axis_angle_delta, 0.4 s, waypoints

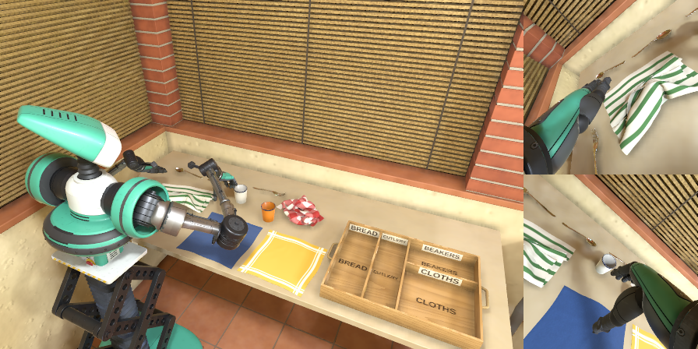R 504 -200 966, 1 1 -100, 100 -1 1, 96, tips 15 -10 123, 21 104 125, 4 104 126, -13 105 122, -28 103 103. L 454 162 938, 0 0 -100, -98 -18 0, 30, tips 55 -104 75, 27 -143 97, 4 -153 102, -18 -145 98, -40 -123 85. Base. Camera -626 -960 1915, 76 37 -54, 44 -90 -1

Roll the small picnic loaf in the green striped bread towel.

right position: 0.0 0.0 0.0; gripper: 9.6; thumb: 0.0 0.1 0.0; index: 0.0 0.0 0.0; middle: 0.0 0.0 0.0; ring: 0.0 -0.1 0.0; little: 0.0 0.0 0.0
left position: 0.1 0.0 0.0; rotation: 0.64 -0.23 0.73 0.1; gripper: 3.4; thumb: 1.6 1.9 1.2; index: -0.2 0.8 0.9; middle: 0.0 0.8 0.7; ring: 0.0 0.3 0.3; little: 0.1 0.1 0.1
base: 0.0 0.0 0.0
